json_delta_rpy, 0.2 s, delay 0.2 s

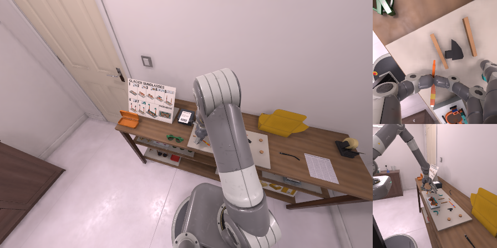R 506 211 53, 6 -4 -100, 89 -46 7, 0, tips 0 -14 158, 30 97 175, 0 7 160, -30 97 176. Base. Camera 11 179 869, 58 18 -80, 30 -96 0

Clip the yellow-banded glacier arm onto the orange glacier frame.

{"arm": {"position": {"x": 0.2, "y": -15.3, "z": 13.8}, "rotation": {"roll": -6.5, "pitch": 3.2, "yaw": 13.9}, "thumb": {"thumb_x": 0.0, "thumb_y": 0.7, "thumb_z": -0.9}, "index": {"index_x": 0.0, "index_y": -1.1, "index_z": -0.1}, "ring": {"ring_x": 0.0, "ring_y": -1.0, "ring_z": 0.0}}}
